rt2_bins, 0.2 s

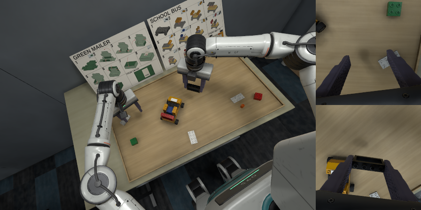R 534 -112 147, 0 -1 -100, -80 -59 1, 63. L 604 204 101, 0 0 -100, -6 100 0, 78. Base. Camera 240 125 811, 42 -7 -90, -50 -85 -17

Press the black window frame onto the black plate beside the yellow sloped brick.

0 134 165 129 128 128 130 150 140 143 120 128 129 155 100 128 128 128
